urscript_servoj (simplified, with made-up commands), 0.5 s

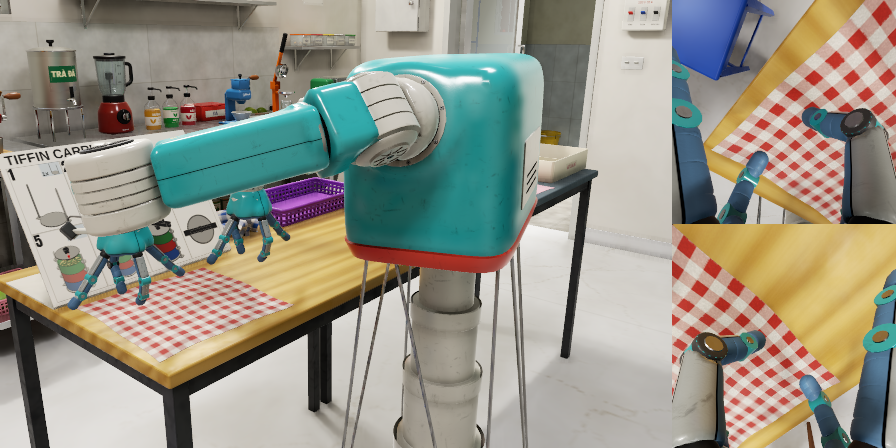R joints 80 11 -76 88 77 -88 -69, 373 52 76, 0 -1 -100, -94 33 0, 45, tips 0 -29 123, 92 0 112, 0 29 123, -92 0 112. L joints 58 61 -61 104 -101 85 32, 455 293 71, 0 -1 -100, 94 -35 0, 44, tips 0 29 123, 94 0 111, 0 -29 123, -94 0 111. Torso joints 426. Base. Camera -222 1012 469, 38 -88 -29, -92 -40 0
right: servoj([1.4047, 0.2003, -1.3269, 1.5432, 1.3490, -1.5318, -1.2023])
right: rq_move(165)
right: set_thumb([0.000, -0.029, 0.123])
right: set_index([0.092, 0.000, 0.112])
right: set_middle([0.000, 0.029, 0.123])
right: set_ring([-0.092, 0.000, 0.112])
left: servoj([1.0127, 1.0720, -1.0622, 1.8072, -1.7691, 1.4853, 0.5592])
left: rq_move(166)
left: set_thumb([0.000, 0.029, 0.123])
left: set_index([0.094, 0.000, 0.111])
left: set_middle([0.000, -0.029, 0.123])
left: set_ring([-0.094, 0.000, 0.111])
set_torso([0.426])
set_base([0.000, 0.000, 0.0000])

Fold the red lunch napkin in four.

right: servoj([1.4046, 0.1997, -1.3271, 1.5401, 1.3494, -1.5315, -1.2047])
right: rq_move(164)
right: set_index([0.095, 0.000, 0.109])
right: set_ring([-0.095, 0.000, 0.109])
left: servoj([1.0125, 1.0719, -1.0620, 1.8049, -1.7682, 1.4848, 0.5569])
left: rq_move(164)
left: set_index([0.097, 0.000, 0.108])
left: set_middle([0.000, -0.030, 0.123])
left: set_ring([-0.097, 0.000, 0.108])
set_base([0.016, -0.001, 0.0149])
